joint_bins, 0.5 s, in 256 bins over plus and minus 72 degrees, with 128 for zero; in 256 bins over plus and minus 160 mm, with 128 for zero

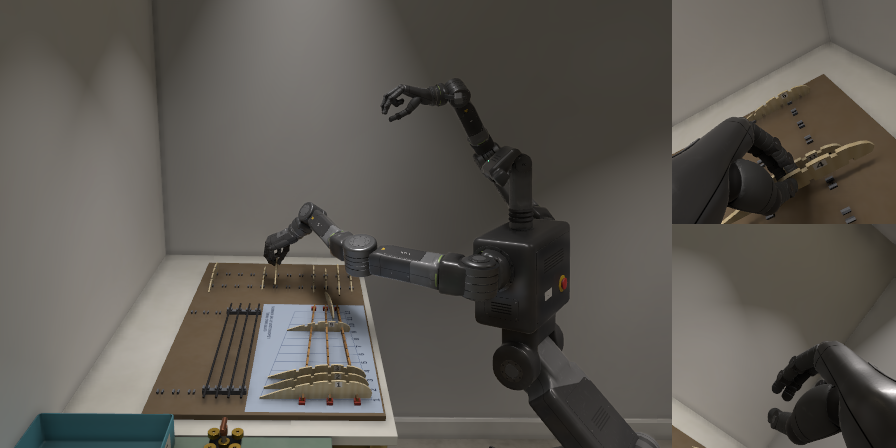R joints 133 20 -56 77 -93 61 -156, 477 44 598, 46 54 -71, 46 54 71, 14, tips 15 32 125, 23 62 125, 7 61 125, -10 40 66, -22 40 59. L joints 96 15 -77 41 44 -71 76, 782 212 88, 20 -12 -97, -74 -67 -7, 0, tips 15 -39 124, 23 -53 125, 6 -52 125, -10 -40 58, -21 -40 52. Torso joints 195. Base. Camera -537 1525 820, 60 -74 -31, -77 -64 4

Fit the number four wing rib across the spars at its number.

128 128 128 128 128 128 128 39 128 128 128 128 128 128 128 128 128 128 128 128 128 128 128 127 140 127 147 131 126 128 0 127 128 128 128 128 128 128 128 128 128 126 127 127 127 127 128 128 128 128
